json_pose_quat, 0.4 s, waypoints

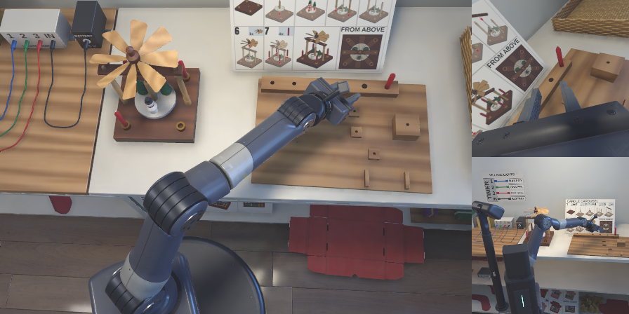R 376 -642 111, 35 -77 -54, -91 -41 0, 36. Base. Camera -93 -292 1156, 34 -3 -94, -27 -96 -7
{"arm": {"position": [0.376, -0.642, 0.111], "rotation": [0.259, 0.738, -0.476, 0.402], "gripper": 0.036}, "base": [0.000, 0.000, 0.000]}

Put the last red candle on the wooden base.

{"arm": {"position": [0.382, -0.742, 0.097], "rotation": [0.265, 0.731, -0.482, 0.403]}}
